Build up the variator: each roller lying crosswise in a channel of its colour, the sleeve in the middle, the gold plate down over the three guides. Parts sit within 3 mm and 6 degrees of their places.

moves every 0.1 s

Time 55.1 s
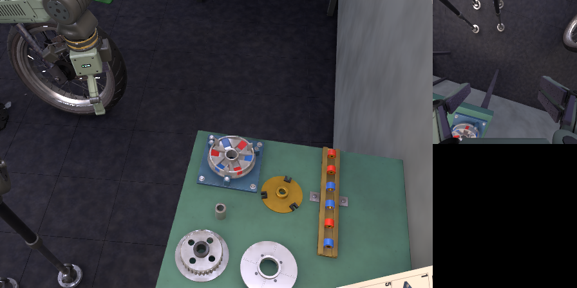C555 R431676415500600500483500599120e346641433

hold
B503497500
B509491500
B519482500
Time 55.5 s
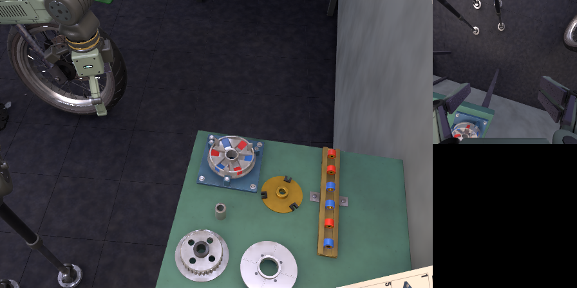C555 R433676413500600500483500599120e348641432

B528473501
B534466501
B537462501
B539461501
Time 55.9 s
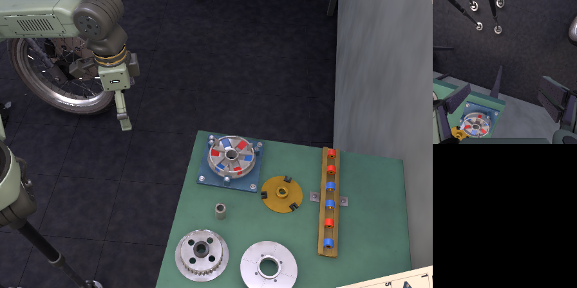C555 R449676402500600500483500599120e362641422

B538463501
B533469501
B526474500
B517483500
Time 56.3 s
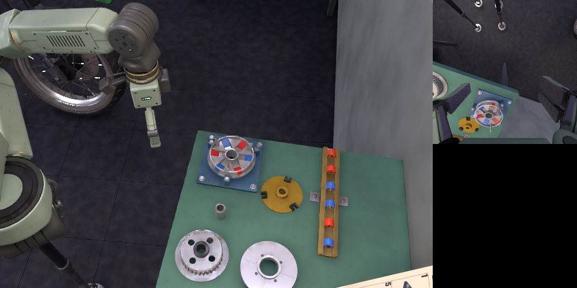C555 R464676392500600500483500598120e378641411

B508492500
hold
hold
hold
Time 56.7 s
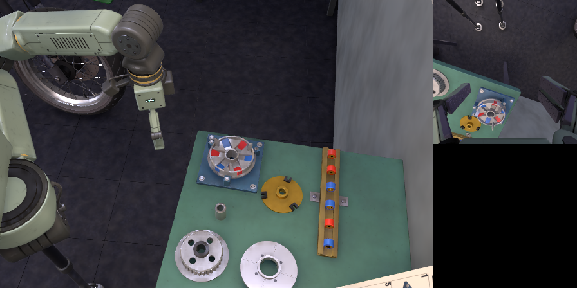C555 R465676391500600500483500598120e381641410

hold
hold
R506500499500499500460
R513501498500497500460
R525502497500494500460
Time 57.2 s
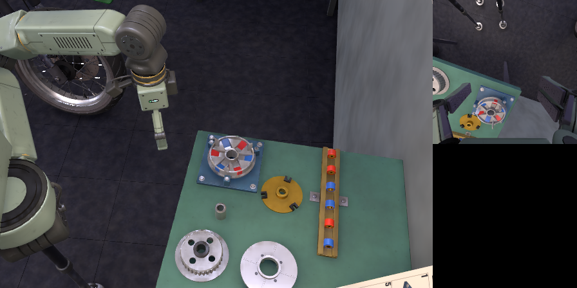C555 R468676391500600500481500598116e383640410

R535503496500491500460
R546503494500487500460e543479504
R553504492500484500460e552486506
R556503492500481500460e558495507
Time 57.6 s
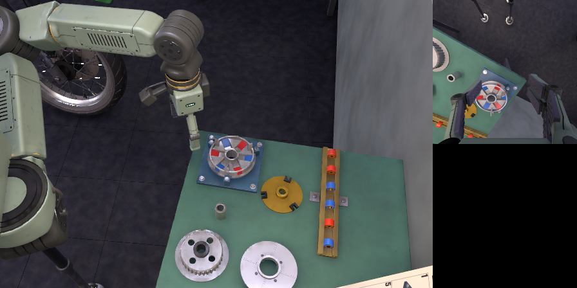C555 R485677389499600500464500593082e400634412

R554504493500481499460e555498504
R552504493501480499460e550494499
R552503493501479499466e552502499
R551503493501480499500e550506497
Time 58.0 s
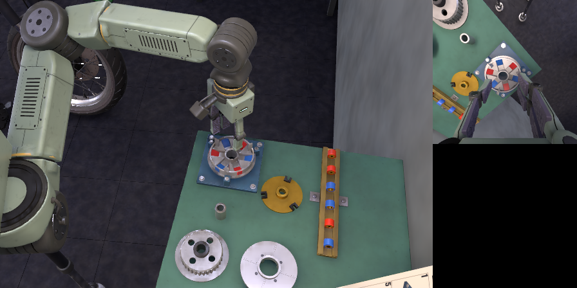C555 R507679386499600500440499580046e422633413

R550504493500480499500e547502493
R549504493500480499500
R549503493500480499500
R551504494501480499500
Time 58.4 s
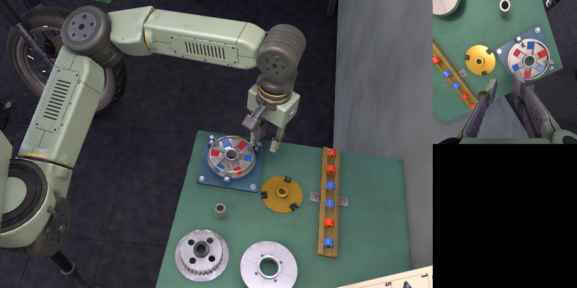C555 R527680383499600499420499560030e442633409

R554504493501480499500
R555504493500480499500
R554505493500481499500
R551507494501484499500
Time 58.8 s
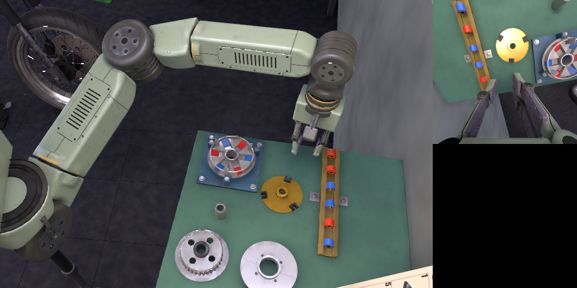C555 R549682380499600499407499535030e462634399

R545509493501487499500
R534513495500490499500
R523515497500492499500
R512516500
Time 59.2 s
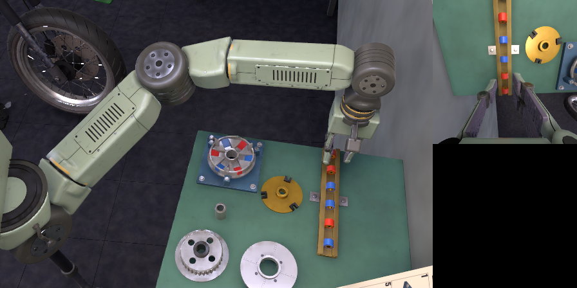C555 R564687378499600500402499521030e476639390

R504511500
R500506501
hold
R500501500
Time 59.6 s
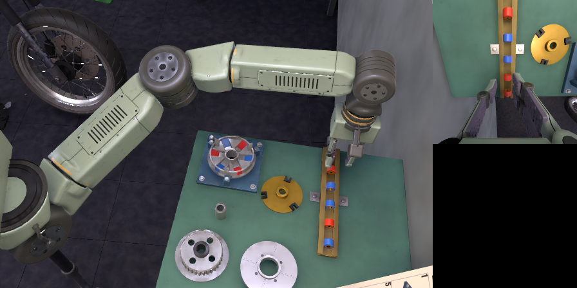C555 R565690378499600500402500520030e476640390

hold
hold
hold
R497512502500499500500
R495524503
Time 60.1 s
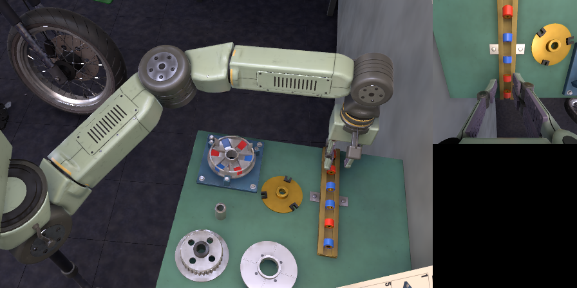C555 R564693378500600500402500519030e476641391

R495528503500499500500
R498521501500500499485
R499511500
R500504499500500500500
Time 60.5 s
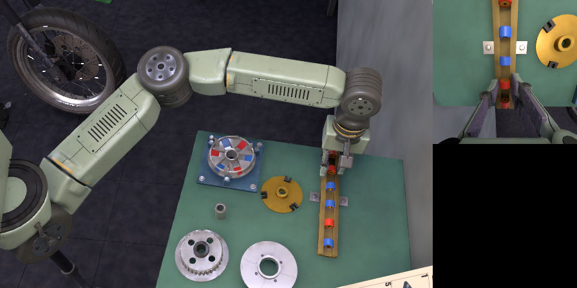C555 R563700378500600500402500519021e474644394

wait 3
R500500500500500500495
hold
hold
R500493500
R500485500
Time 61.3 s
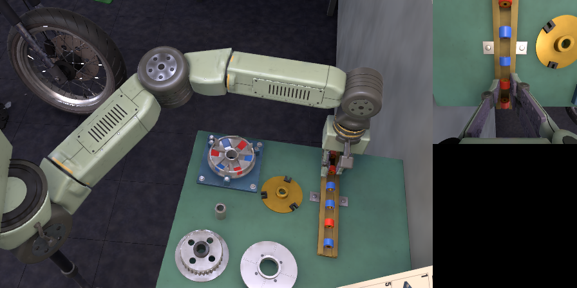C555 R563700378500600500402500518019e474644394

R495471501
R488463502
R474466504
R461477505e465479518
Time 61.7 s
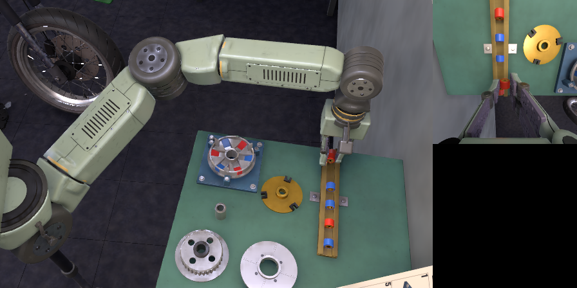C555 R558687379500600500402500518019e470638395

R449490507e455490528
R444497507e452502531
R441501508
R441501509
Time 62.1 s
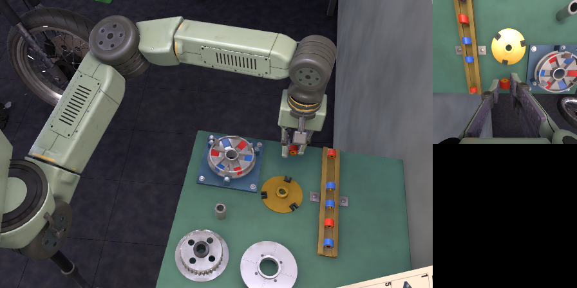C555 R536684382501600501402501519019e449635407

R441500508
R442500507
R444501508
R445502508
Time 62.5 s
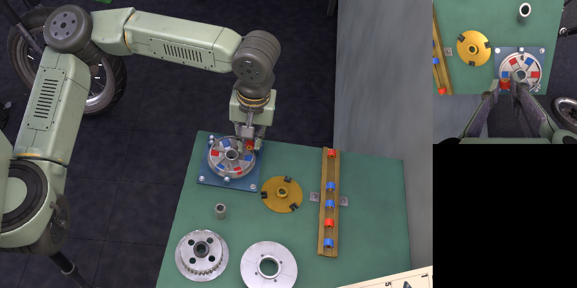C555 R513684385501600501402501518019e427635413

R454503506499501501500
R465504504
R479506503
R490506501
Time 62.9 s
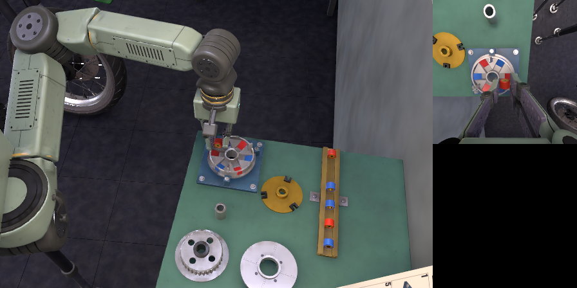C555 R498686387501600500402501519019e412637415

R497505500
hold
hold
hold
hold
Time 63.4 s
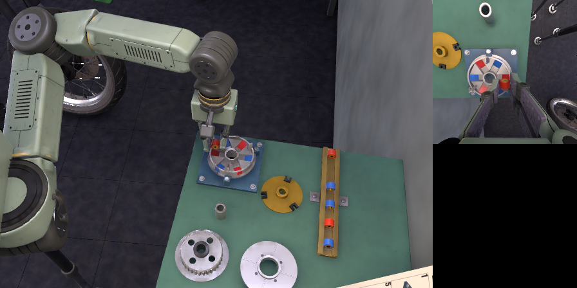C555 R497687387500600500402500519019e411637415

R500505500500499500500
R500510500
R500513500
R500512500
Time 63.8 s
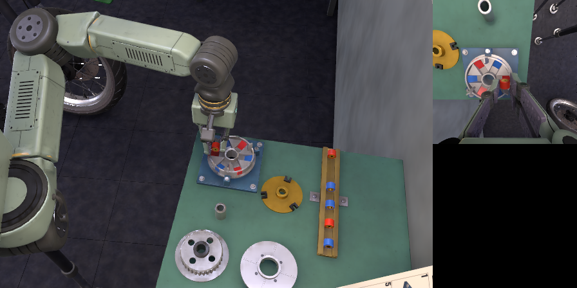C555 R497690388500600500402500518019e411639416

R500509500
R501506501500500500510
R500503501500500500504
R500501500
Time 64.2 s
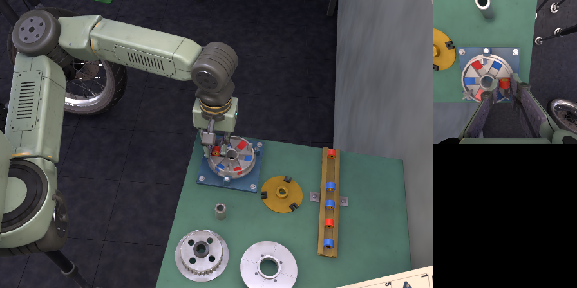C555 R497693388500600500402500519023e412640416

hold
hold
hold
R500494500
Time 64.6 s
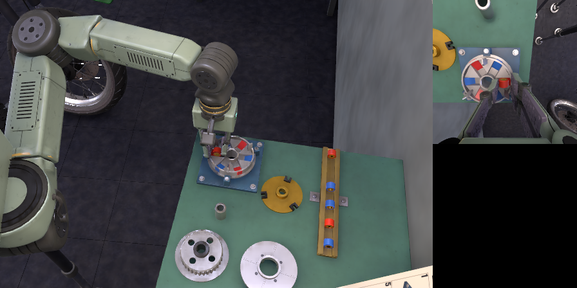C555 R497693388500600500402500518023e411640416

R500487500
R503482498
R509482496500500500507
R521488489e524487495
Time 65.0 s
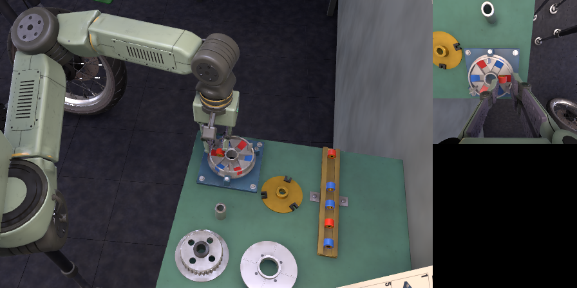C555 R498687387500600500402500518024e413637415

R534493483
R543497478
R548499476e554504493
R550500475e559512492
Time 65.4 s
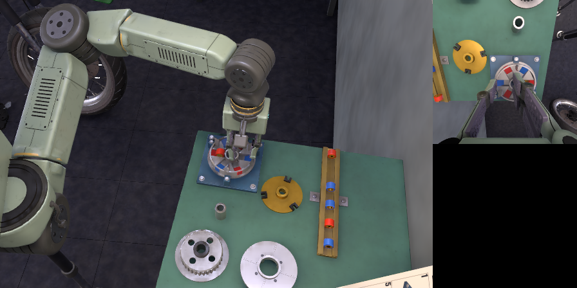C555 R514685379499600500402500519030e431634412

R550501475e556511488
R549501475
R550500475
R550500475
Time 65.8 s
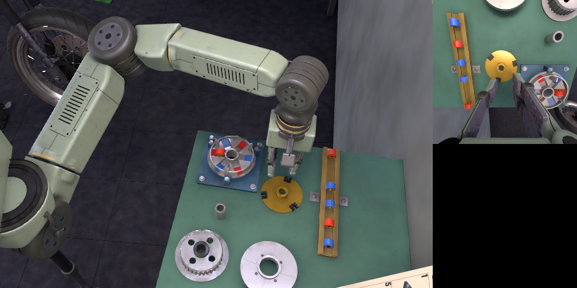C555 R535685368499600499402499518030e454637405

R549502476501500499500
R547506477
R542511479
R532518485
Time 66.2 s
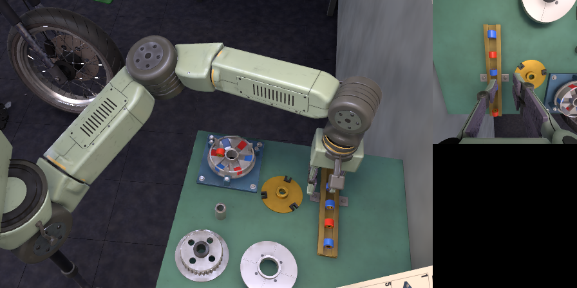C555 R554687359499600500402499519030e472639393

R519521491
R508518497
R503512499
R500507501
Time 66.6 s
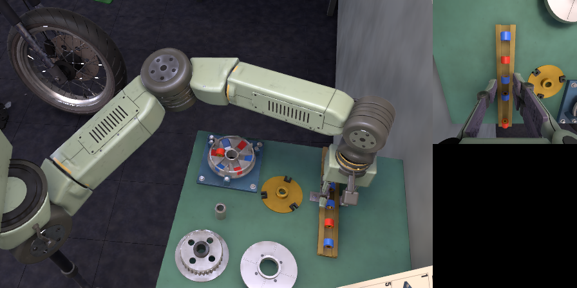C555 R559694356500600500402500519030e477643391

hold
hold
hold
R499506501
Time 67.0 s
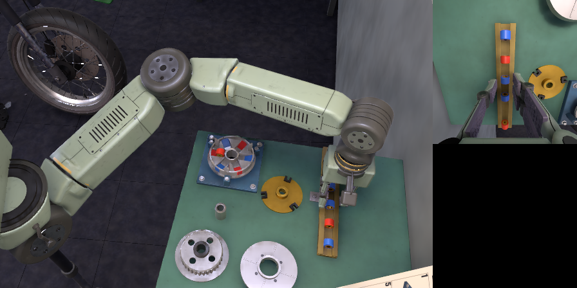C555 R559695356500600500402500518030e476643391

R499512501
R499514501
R500510501500500500485
R500506500
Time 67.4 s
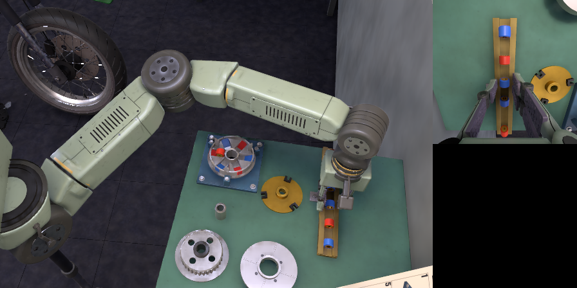C555 R559700357500600500402500518027e476645392

R500503500
hold
hold
R500494500
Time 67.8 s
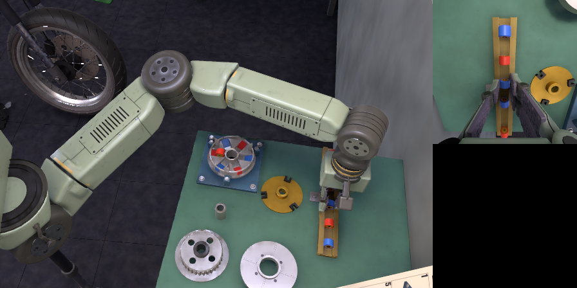C555 R559700357500600500402500518019e476646392

R500487500500501500495
R498475501500505500500
R494469504500509500500
R485468511500512500500
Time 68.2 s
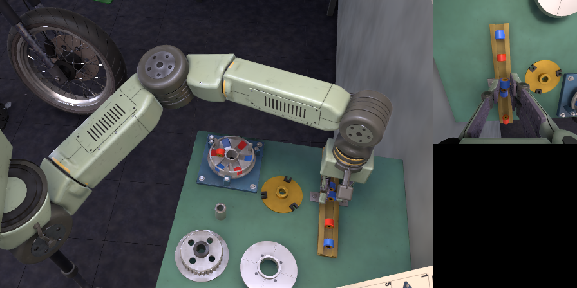C555 R557690358500600500404500527019e475642392

R475473517500515500500
R467484522500518500500
R464494524499519501500
R463500525499519501500
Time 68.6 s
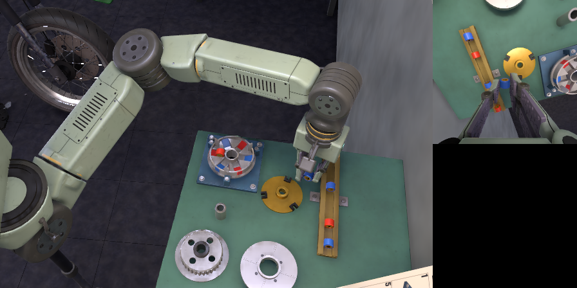C555 R544684367501600500413501550019e464639400

R463501525500520501500
R464500524500520501500
R465500523500520501500
R465501524500520501500
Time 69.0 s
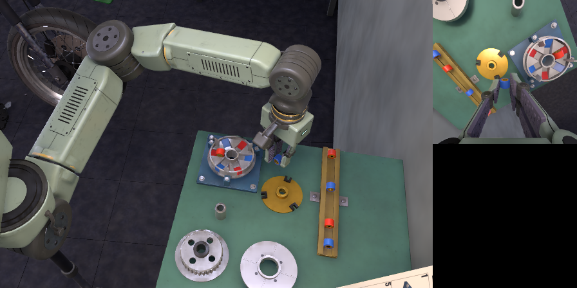C555 R529684377501600500431500572019e449641410

R464501524500519501500
R462500525500519501500
R462500526500519501500e457500511
R463501525500517501500e456493507
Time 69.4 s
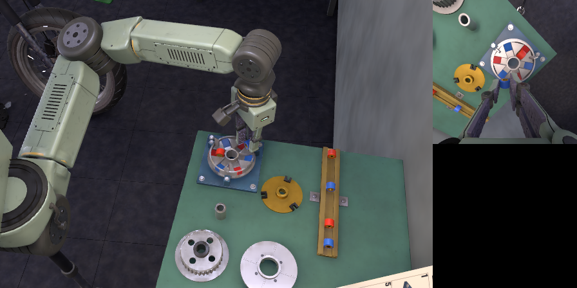C555 R514684387500600500453500588019e432644416

R467502522500514501500e461496505
R473504518500511500500
R479506514500508500500
R488508508500504501500
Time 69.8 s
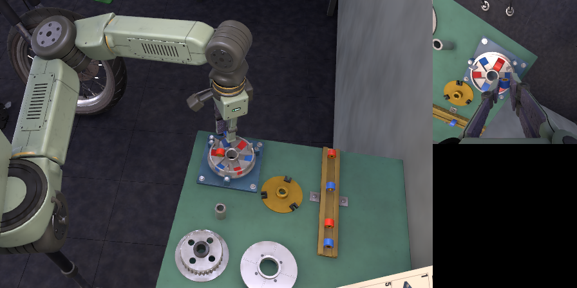C555 R503686394501600500466500594019e419645418

R495508504500502501500
hold
hold
hold
R501504499
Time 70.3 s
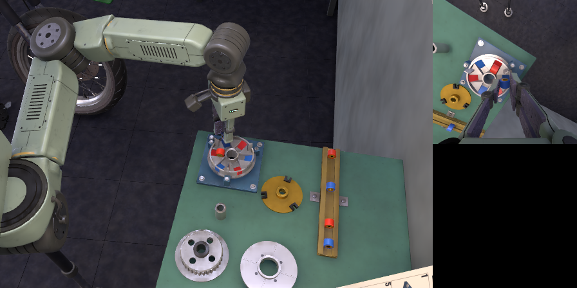C555 R503688394500600500467500594019e418646418

R501508500
R501511500
R501510500
R500508500
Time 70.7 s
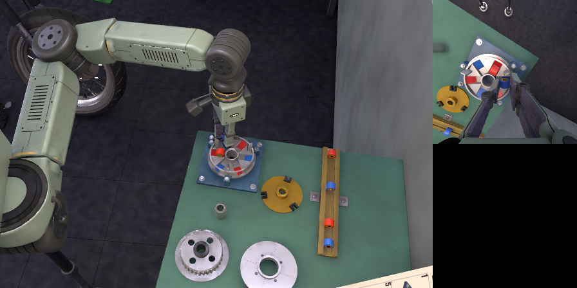C555 R503692394500600500467500594019e418648419

R500505500500500500510
R500502500500500500504
hold
R500500500
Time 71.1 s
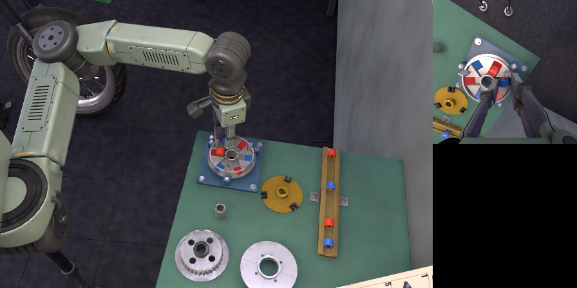C555 R503693394500600500467500594023e418649419

hold
hold
R500494500
R500487500
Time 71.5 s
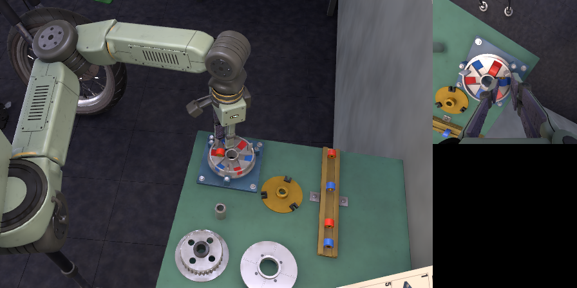C555 R503691394500600500467500594023e418648419

R502483498500499500500
R505484494500497500507
R513487485500494500500
R521492475500490500500
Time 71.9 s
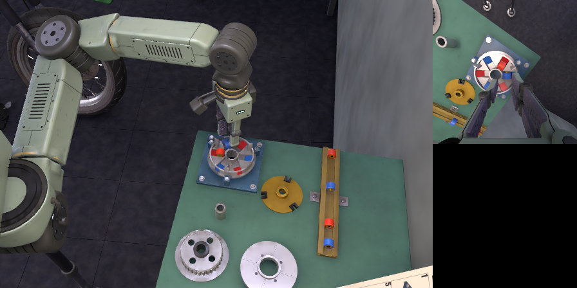C555 R506685390500600500461500592029e421644417

R529497467500486500500
R533499462500483500500
R534500461500482499500
R533500463500481499500e539485483
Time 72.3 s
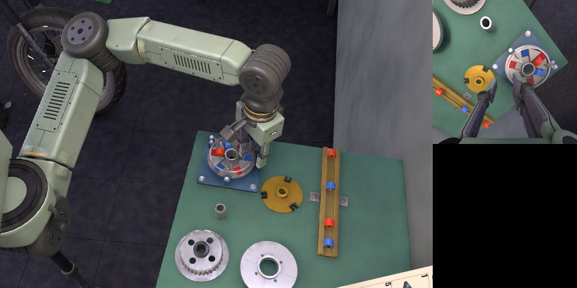C555 R520685375500600500441500580030e437639413

R531500464500481499500
R529500465500481500500
R530500465500480499500e536496482
R530500466500480499500e538506483
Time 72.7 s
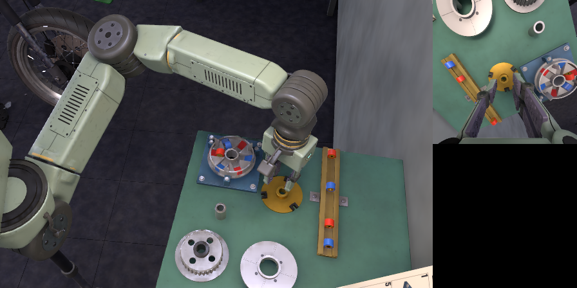C555 R532685360500600500420500561030e452635405

R530500466500481499500e538507481
R531500465499481500500e536500476
R533501463500481500500
R532502462500482499500
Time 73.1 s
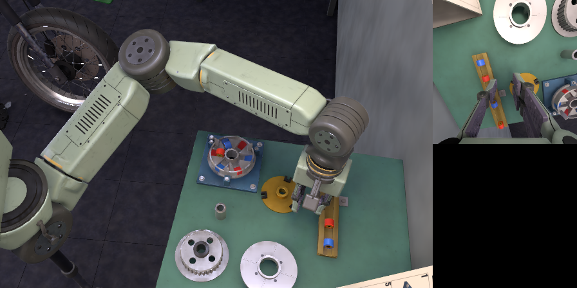C555 R545685346499600500407499537030e468635395

R530507465500484499500
R526512470500486499500
R518517479500490499500
R510519488500493499500
